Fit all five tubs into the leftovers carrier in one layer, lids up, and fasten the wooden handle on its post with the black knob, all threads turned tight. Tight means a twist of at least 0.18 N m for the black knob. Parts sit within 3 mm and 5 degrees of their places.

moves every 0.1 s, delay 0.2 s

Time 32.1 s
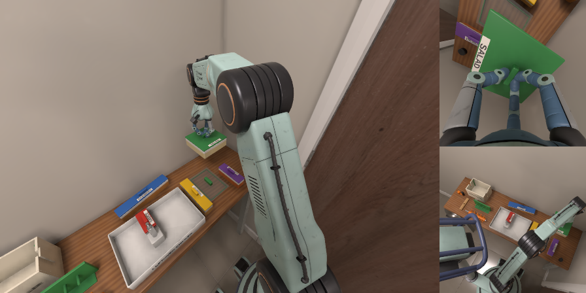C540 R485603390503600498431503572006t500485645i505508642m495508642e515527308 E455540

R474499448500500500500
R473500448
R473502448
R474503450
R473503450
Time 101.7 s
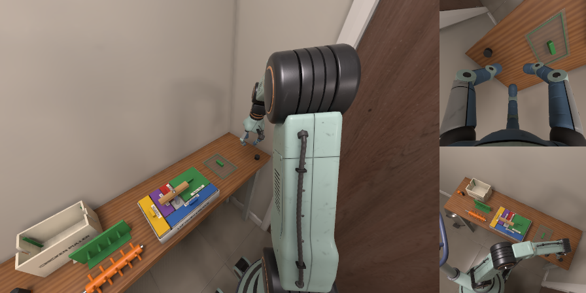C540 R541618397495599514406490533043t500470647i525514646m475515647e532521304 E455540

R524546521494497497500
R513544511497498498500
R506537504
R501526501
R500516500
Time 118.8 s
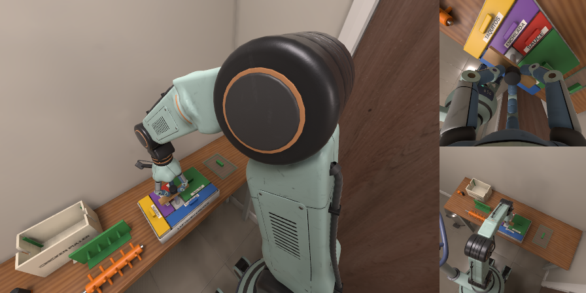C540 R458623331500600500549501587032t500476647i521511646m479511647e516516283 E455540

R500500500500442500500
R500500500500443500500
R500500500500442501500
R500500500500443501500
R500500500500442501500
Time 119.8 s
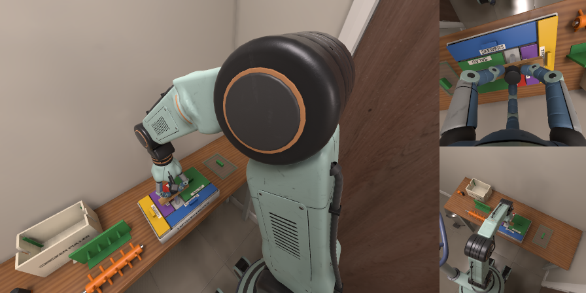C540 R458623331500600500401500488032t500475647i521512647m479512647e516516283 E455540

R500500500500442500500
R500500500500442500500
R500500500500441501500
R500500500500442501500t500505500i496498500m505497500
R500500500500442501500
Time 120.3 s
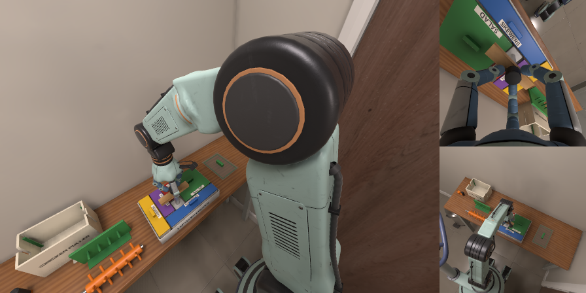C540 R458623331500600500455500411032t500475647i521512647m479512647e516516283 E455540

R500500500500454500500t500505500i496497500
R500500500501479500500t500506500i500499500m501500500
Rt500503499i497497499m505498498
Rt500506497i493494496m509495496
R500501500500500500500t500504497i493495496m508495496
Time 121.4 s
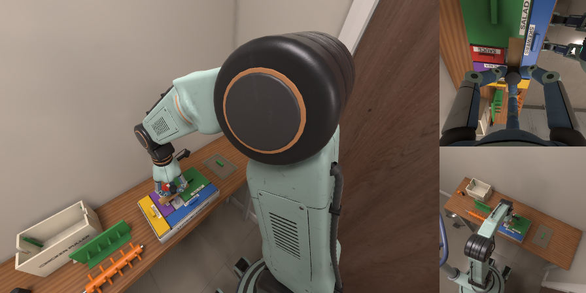C540 R458623331500600500531500405024t500480646i518511646m483510647e516516283 E455540

R501500501500559499500i492495497m508494496
R501500501500558499500i491495496
R501500501500559499500m509493496
R501500500500559499500m508493496
R501500500500559500500
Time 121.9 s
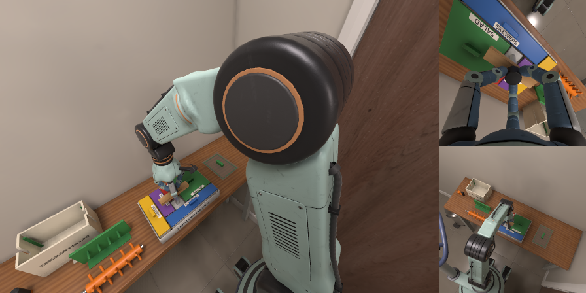C540 R458623331500600500433500426024t500481646i518511647m483511647e516516283 E455540

R500500500500559500500
R500500500500560499500
R500500501500558499500
R500500501500558499500
R500500500500559500500
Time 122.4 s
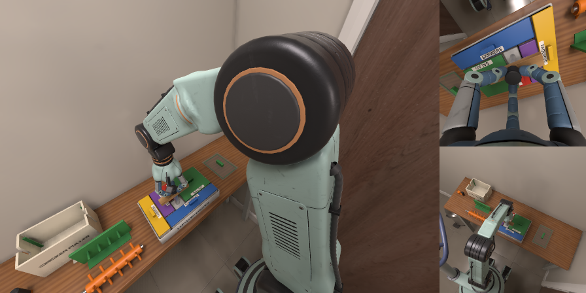C540 R458623331500600500404500527024t500481647i518511647m483510647e516516283 E455540

R500500500500558500500
R500500500500558500500
R500500500500558500500
R500500501500559499500
R500500501500558499500
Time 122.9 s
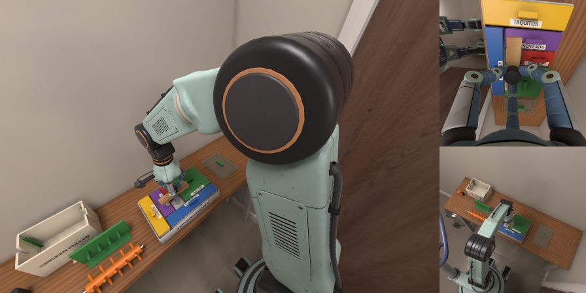C540 R458623331500600500469500595024t500480647i518510646m483510647e516516283 E455540

R500500500500558500500t500508497i491498497m507494497
R500500500500557500500
R500500501500558499500
R500500501500558499500t500504498i496498498m504497498
R500500500500558500500t500499500i501499500m501500500
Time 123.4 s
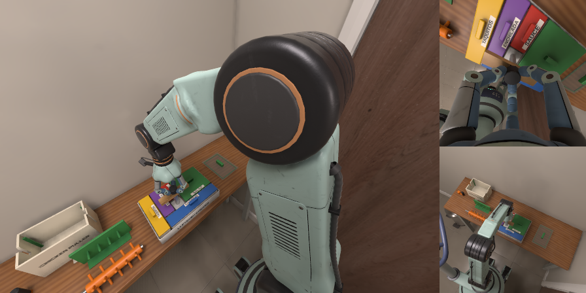C540 R458623331500600500579501561024t500480647i517511646m482509647e516516283 E455540

R500500500500532500500t500498500i503500500m499501500
R500500501500484500500t500496500i504501500m497502499
R500500501500453500500
R500500500500444501500i502501500
R500500499500442501500m499501500
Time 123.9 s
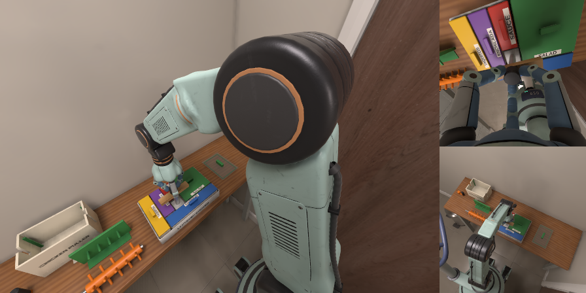C540 R458623331500600499600500508028t500477647i519511646m480510647e516516283 E455540

R500499500500441501500m500501500
R500499500500441501500
R500499500500443501500
R500500500500442500500
R500500500501441500500
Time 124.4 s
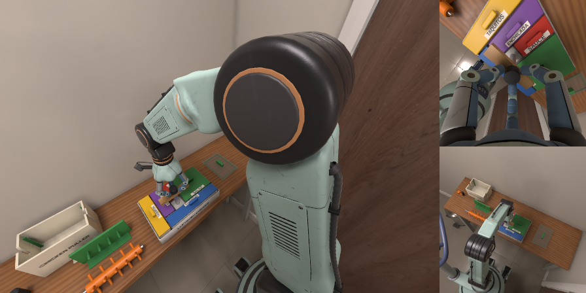C540 R458623331500600499539501592032t500475647i521512646m479512646e516516283 E455540

R500500500500442501500
R500500500500442501500
R500500500500442500500
R500500500500441500500
R500500500500441501500
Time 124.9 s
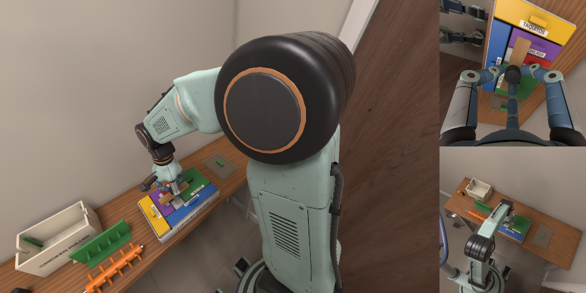C540 R458623331500600500437500577032t500475647i521512646m479512646e516516283 E455540

R500500500500443501500
R500500500500443500500
R500500500500441500500
R500500500500442501500
R500500500500442501500
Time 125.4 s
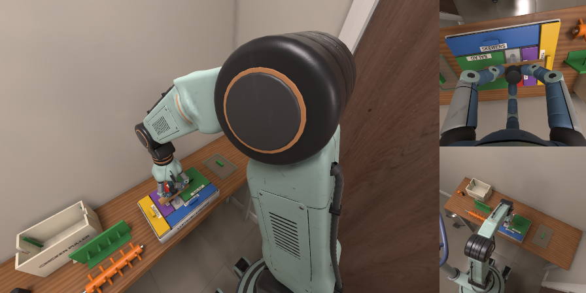C540 R458623331500600500401500488033t500475647i521512646m479512646e516516283 E455540

R500500500500443500500
R500500500500442500500
R500500500500442501500t500506500i496498500m504498500
R500500500500441501500
R500500500500455501500t500506500i496498500m504498500
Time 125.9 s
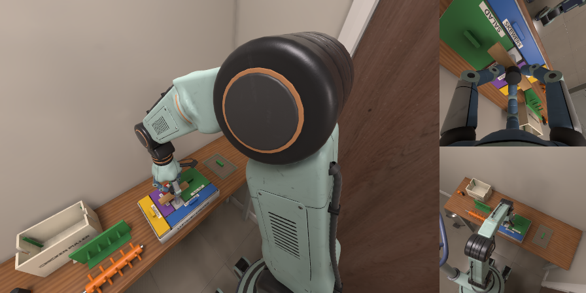C540 R458623331500600499475499403033t500475647i521512646m479512646e516516283 E455540

R500500500500478500500i496497500m500501500
R500500500500495500500t500503499i499499499m502499499
Rt500506497i495497497m507497497
Rm508496497
R500500499500513500500
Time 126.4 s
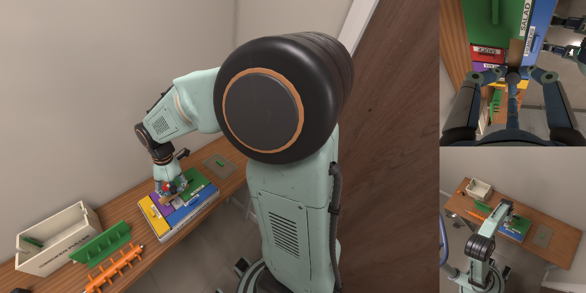C540 R458623331500600499538499407026t500480648i517510647m480511647e516516283 E455540

R500500499500537500500i495497498
R500500500500553499500
R500500500500558499500
R500500500500558499500t500506498i492498497m506494497
R500500500500558499500t500507497i491498496m507493496
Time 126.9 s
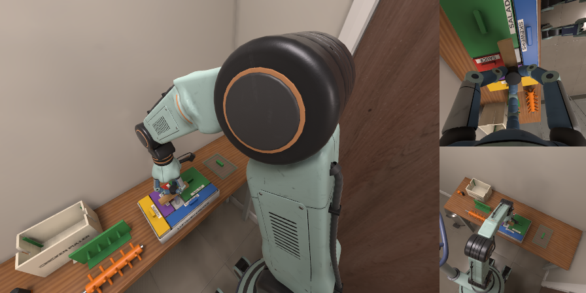C540 R458623331500600499503499400024t500481647i518509646m482511647e516516283 E455540

R500500500500558499500i490498496
R499500500500558500500m507493496
R499500501500559500500
R500500501500558499500
R499500501500559499500
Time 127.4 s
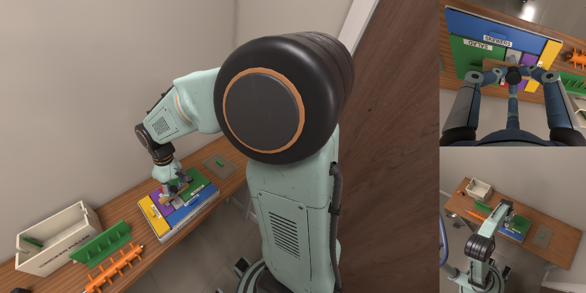C540 R458623331500600499407500462024t500481647i518509646m483511646e516516283 E455540

R499500501500557500500
R500500502500558500500
R500500502500558499500
R500500502500559499500
R500500502500557500500i490500497m506493497
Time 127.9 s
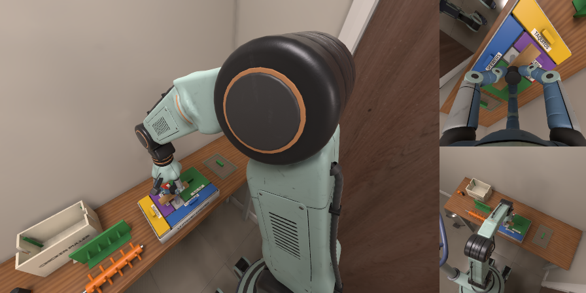C540 R458623331500600499417500556024t500481647i518509646m483510646e516516283 E455540

R501499502500558500500
R501499501500558499500
R501500501500558499500
R501500501500559499500
R502500501500558499500
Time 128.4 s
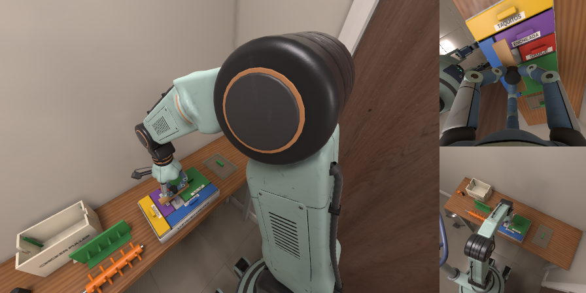C540 R458623331500600499524501597024t500480647i517509646m482510646e516516283 E455540

R502500501500558499500
R501500500500558499500t500504499i496500499m504497499
R501500500500558499500t500501500i501500500m501500500
R501500500500532500500t500498500i502501500m498501500
R501500500500485500500t500496500i503502500m497502500
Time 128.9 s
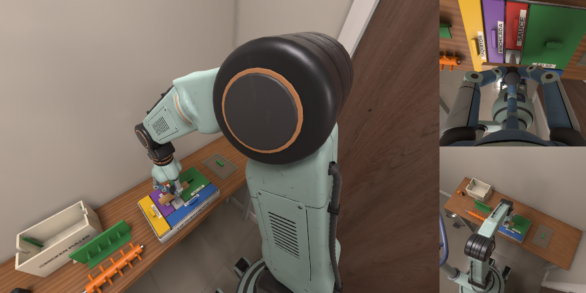C540 R458623331500600499594500533024t500480647i516509646m481509647e516516283 E455540

R501500500500453500500
R500500500500443501500m499501500
R500500500500442501500
R500499500500443501500t500500499i501501500
R500499500500442501500
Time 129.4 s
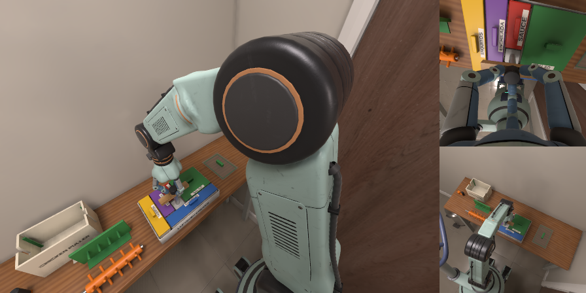C540 R458623331500600499592500539031t500476647i520511646m478511647e516516283 E455540

R500500500500441500500m500501499
R500500500500442500500
R500500500500443501500m500501500
R500500500500441501500
R500500500500442501500
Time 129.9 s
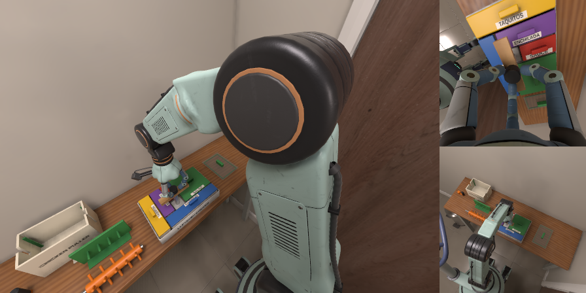C540 R458623331500600499498501600032t500476646i521512646m479512646e516516283 E455540

R500500500500442500500
R500500500500442500500
R500500500500441501500
R500500500500442501500
R500500500500443500500
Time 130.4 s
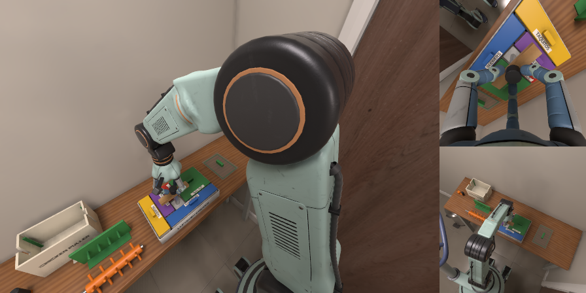C540 R458623331500600500415500552033t500476646i521512646m478512647e516516283 E455540

R500500500500443500500
R500500500500442501500
R500500500500441501500
R500500500500442501500
R500500500500443501500
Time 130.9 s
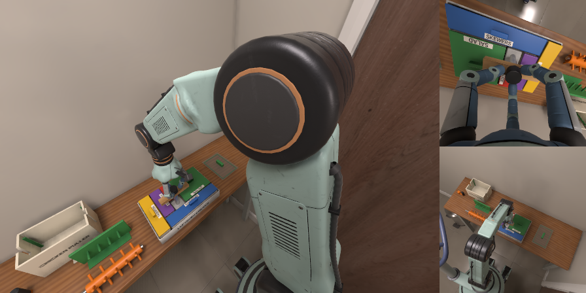C540 R458623331500600499421499439033t500476646i521512646m478512647e516516283 E455540

R500500500501441500500t500504500i496498500m505497500
R500500500501442500500
R500500500500455501500t500504500
R500500500500478500500t500504500i496498500m501500499
Rt500505500i501500500m501501499
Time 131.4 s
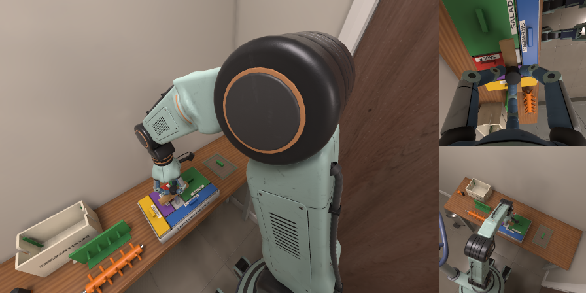C540 R458623331500600500508500400029t500478646i519511646m480511647e516516283 E455540

R500500500500500500500t500502499i496497498m507498497
Rt500503498i494496497m510496497
R501500500500513500500
R501500500500536500500
R500500500500552500500t500504498i493497497
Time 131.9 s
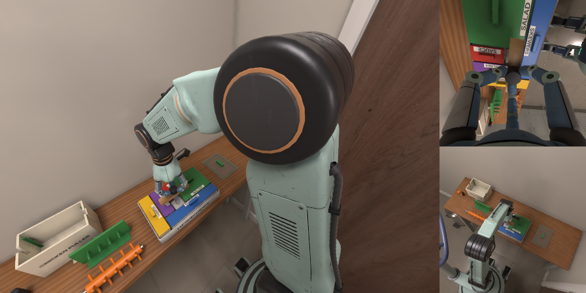C540 R458623331500600500537500407025t500480647i518511647m481510647e516516283 E455540

R500500500500558499500t500505498i492498497
R501500500500559499500i491497496m508495496
R501500500500558500500t500506498i490497496m509494496
R500500500500558500500t500505498
R500500501499559499500m508494496
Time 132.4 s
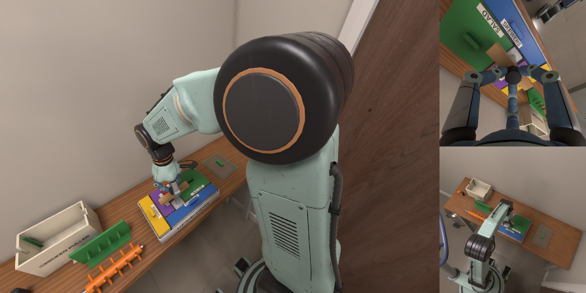C540 R458623331500600500450500414024t500481646i518510646m482510647e516516283 E455540

R500500501499558499500i490498496
R500500500500558499500
R500500500500558500500
R500500501500559500500
R500500501500558499500
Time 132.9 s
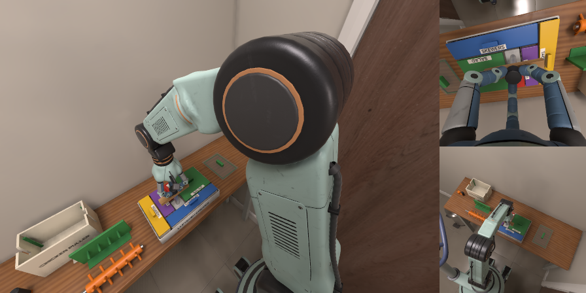C540 R458623331500600500400500505024t500481646i518510647m482510646e516516283 E455540

R500500501500557499500
R500499501500558500500
R500499501500559500500m506495497
R500500501500558499500
R500500501500558499500
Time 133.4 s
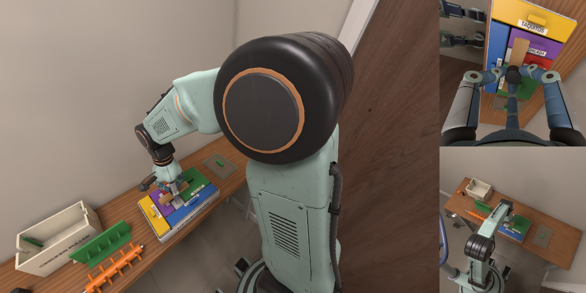C540 R458623331500600500460500592024t500480646i518510646m483509646e516516283 E455540

R500499501500558500500
R500499501500558500500
R500500501500558500500
R500500501500559499500
R501499501500559499500t500503499i496498499m504498499
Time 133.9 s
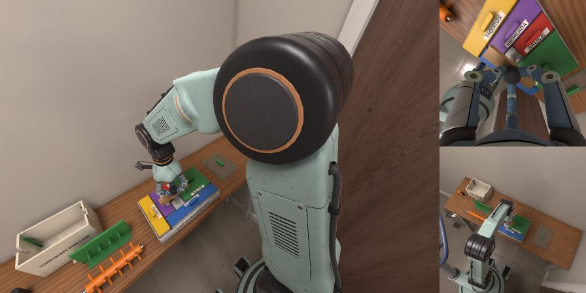C540 R458623331500600499563501578024t500479646i517510646m482508646e516516283 E455540

R500500501500559499500t500499500i501500500m501500500
R500500500500532500500t500498500i502501500m499501500
R500500500501485500500t500497500i503502500m498501500
R500500500501453500500
R500500500500442501500m499501499
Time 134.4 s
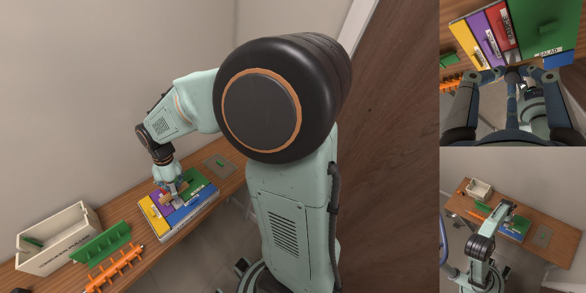C540 R458623331500600499600500493027t500478647i518510646m480509647e516516283 E455540

R500499500500442501500
R500499500500442500500i501500500m500502500
R500499500500441500500i501500500
R500500500500441501500m500502500
R500500500500443501500i501500500m500501500
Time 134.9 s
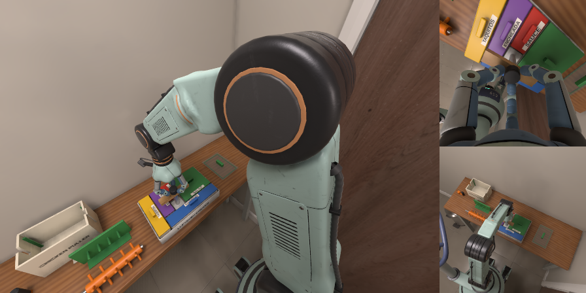C540 R458623331500600500560500580031t500476647i520512646m479510646e516516283 E455540

R500500500500442500500
R500500500500442500500
R500500500500442500500
R500500500500441501500
R500500500500441501500
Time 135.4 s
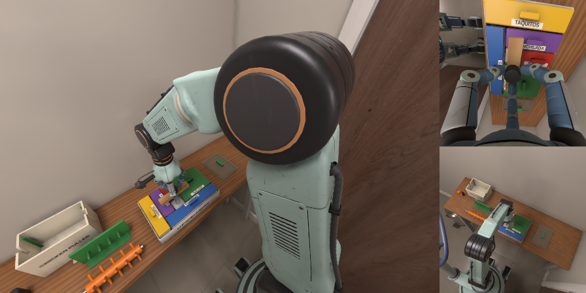C540 R458623331500600500465500594032t500476647i521512646m479512647e516516283 E455540

R500500500500443500500
R500500500500442500500
R500500500500442500500
R500500500500442501500
R500500500500442501500
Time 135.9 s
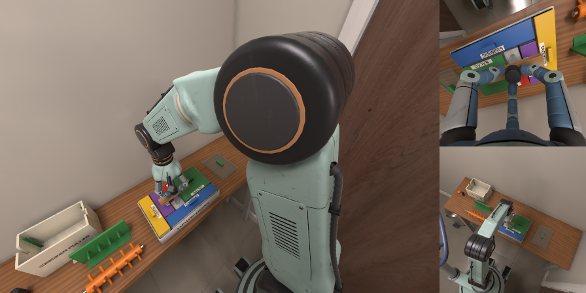C540 R458623331500600500400500500032t500476647i521512646m479512647e516516283 E455540

R500500500500443500500
R500500500500442500500
R500500500500441501500
R500500500500442501500t500505500i496498500m504498500
R500500500500442501500
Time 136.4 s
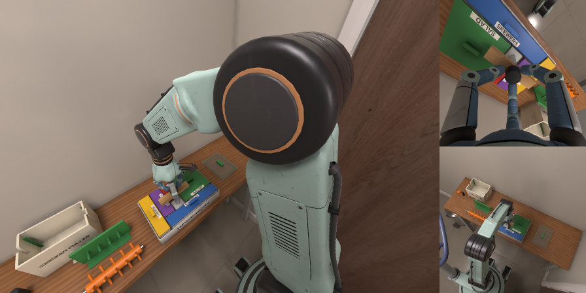C540 R458623331500600499445500417032t500476647i521512646m479512647e516516283 E455540

R500500500500455501500t500505500i496498500m504498500
R500500500500478500500t500501500i499500500m501500500
Rt500504499i495496498m505498498
R500500500t500507497i491494496m510495496
hold
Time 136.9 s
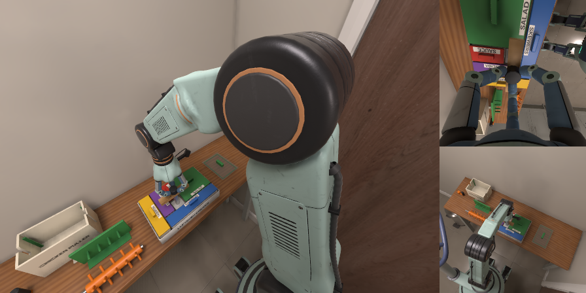C540 R458623331500600499537499407026t500480647i518511647m481511647e516516283 E455540

R500500500501513500500i492495496m509496496
R500500500500536500500
R500499500500552500500m508495496
R500499501500557499500t500505498i493497497m505495497
R500500500500558499500i492499497m504493497
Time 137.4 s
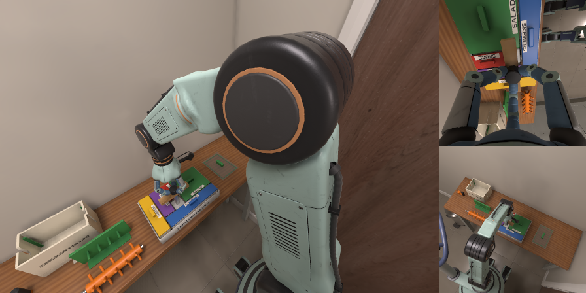C540 R458623331500600499502499400024t500481647i519509647m483512647e516516283 E455540

R500500500500559499500i491500497m503490497
R500500500500500500500t500506497i489501496m504489496
Rm505492497
hold
Ri493497497m508496497
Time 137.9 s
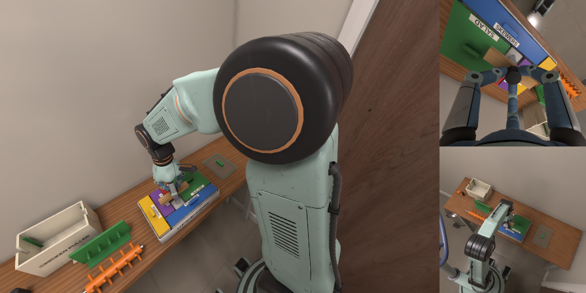C540 R458623331500600500442500419024t500481647i518509646m482510646e516516283 E455540

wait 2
Rt500510495i487493493m513492493
Rt500514493i483490490m518490490
R499499500500505500500i482490490m519490490
R499499500500512500500
R499499500500517500500
R499499500500518500500m517489490
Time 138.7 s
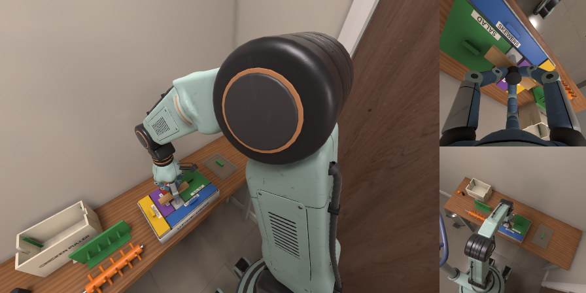C540 R458623331500600500446500416023t500481646i517509646m482510646e516516283 E455540

R500499500500518500500t500511495i483495492m513489492
R500499500500518500500t500513494i480496491m514487491
R500499500500519500500t500514494i479497490m514486491
R500499500500519500500i478498490m514485491
R500498500500516500500m513484490
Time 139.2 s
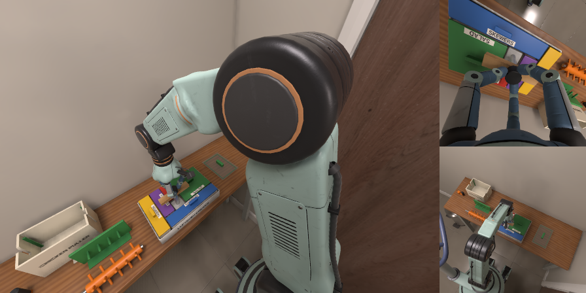C540 R458623331500600500421500439022t500482646i519506646m485512646e516516283 E455540

R499498500500510500500
R499499501500507500500i477500490m512481490
R500500500500499500500i476502490
R500500500500497500500
Ri476503490m512480490
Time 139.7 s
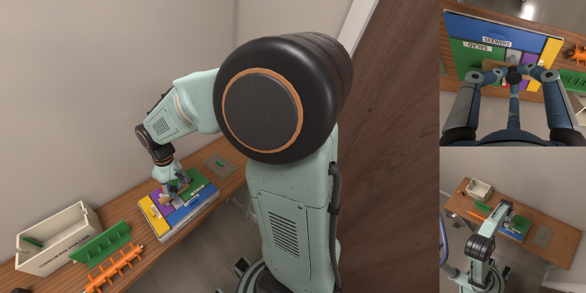C540 R458623331500600500410500457022t500482646i519505645m485513646e516516283 E455540

hold
Ri476503490m511479490
Rt501511494i480498491m510482491
Rt500505498i492499497m505493497
Rt500499500i501500500m500501500
Rt500497500i502502500m498502500
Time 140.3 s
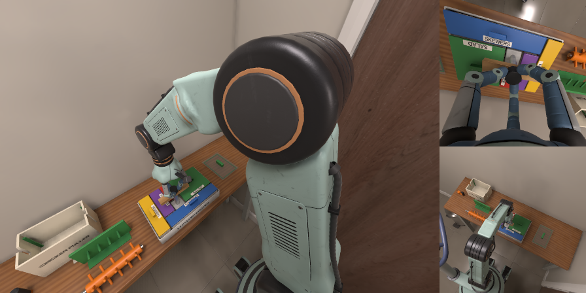C540 R458624331500600500411500454022t500482646i519506645m484512646e516516283 E455540

Rt500496500i503503500m496502500
Rt500489500i508509500m490503500
Ri509510500m491502500
Ri505507501
Ri501503501m497500501
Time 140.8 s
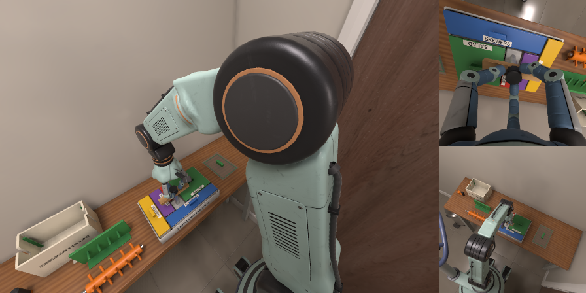C540 R458623331500600500411500454037t500474646i525510646m478516646e516516283 E455540

hold
hold
Ri499500500m500499500
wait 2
R500493500
R500484500501500501500
R499471500504499504500
R498460501507499508500
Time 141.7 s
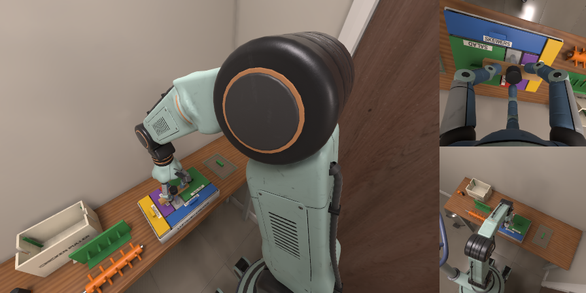C540 R458622331500600500411500454046t500469646i527515647m473516647e517516283 E455540

R497457503512499515500
R495459504517499521500
R494462505520499522500
R494466505519499521500
R495472505516499518500
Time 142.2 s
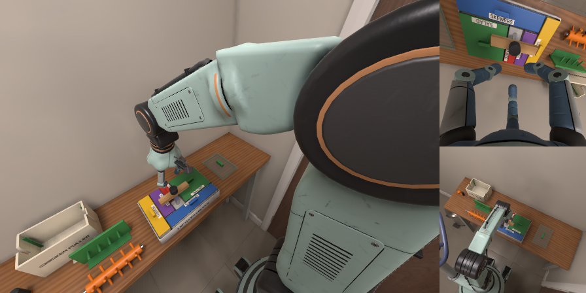C540 R456602333478596518413489452046t500469646i527515647m473515647e533511269 E455540

R496478504513499515500
R497485503509500510500
R498491501505500506500
hold
R500499501501500501500
